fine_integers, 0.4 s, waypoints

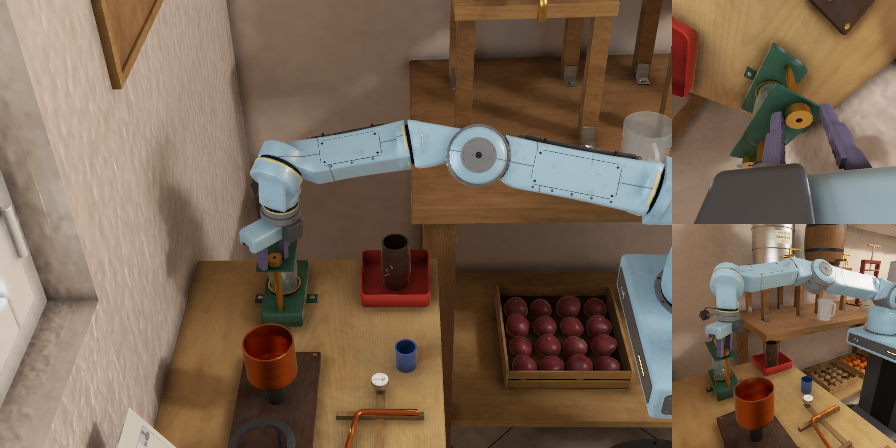R 800 -51 168, 9 -3 -100, 69 73 4, 36. Camera 544 1181 1224, 10 -78 -62, -100 -7 -6
80010,-5061,16763,11256,28275,101,3597

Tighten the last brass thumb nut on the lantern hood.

79761,-4474,16763,17832,25006,365,1739
